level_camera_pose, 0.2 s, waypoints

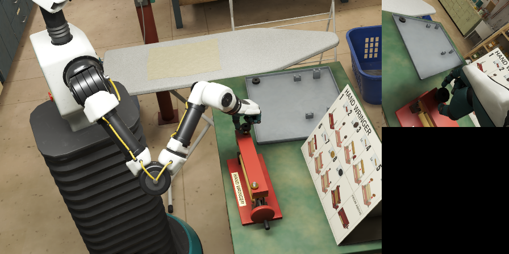R 32 1107 1215, 0 100 0, 80 0 60, 21, tips 9 23 124, 21 73 126, 6 45 74, -10 41 66, -21 40 60. Base. Camera 1291, -9 66 74, 99 14 0
R508777554500600500580500560021t500500500i500500500m500500500r500500500l500500500 B500500500

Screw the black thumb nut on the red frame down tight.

R508777554500600500580500559009t486510500i513491500r500500499
